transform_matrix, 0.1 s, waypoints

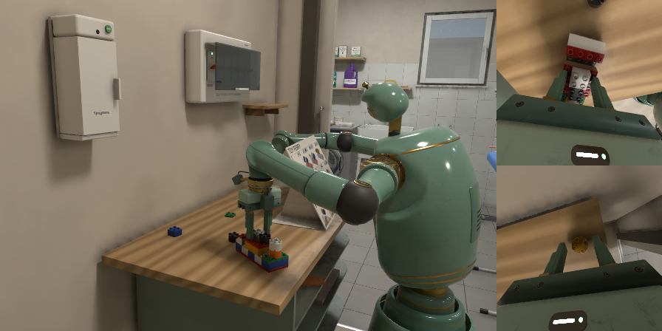R 758 -161 854, 40 4 -91, 9 -100 -1, 49. L 371 496 890, 1 1 -100, -39 -92 -1, 45. Base. Camera -151 1340 1276, 54 -82 -20, -83 -56 2
right matrix: 0.911 0.091 0.403 0.758 0.081 -0.996 0.043 -0.161 0.405 -0.007 -0.914 0.854; gripper: 0.049
left matrix: 0.922 -0.388 0.005 0.371 -0.388 -0.922 0.008 0.496 0.002 -0.010 -1.000 0.890; gripper: 0.045
base: 0.000 0.000 0.000

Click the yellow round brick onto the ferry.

right matrix: 0.910 0.092 0.405 0.758 0.081 -0.996 0.043 -0.161 0.407 -0.006 -0.914 0.841
left matrix: 0.917 -0.398 0.002 0.371 -0.398 -0.917 0.012 0.496 -0.003 -0.012 -1.000 0.889
